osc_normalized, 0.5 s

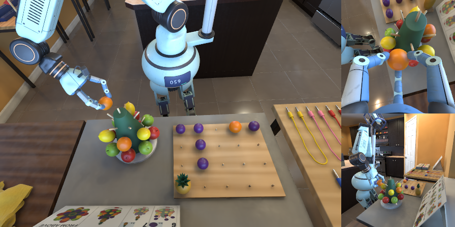R 254 -343 977, 28 52 -81, 55 -77 -31, 44, tips 0 -29 146, 26 15 146, -26 15 146. Base. Camera 721 -166 1426, -60 10 -80, 25 97 -7

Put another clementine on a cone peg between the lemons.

[0.063, -0.072, -0.288, 0.090, -0.115, -0.040, 0.60, 0.000, 0.000, 0.000, 0.000, 0.000, 0.000, 0.000, 0.000, 0.000, 0.000, 0.000, 0.000]
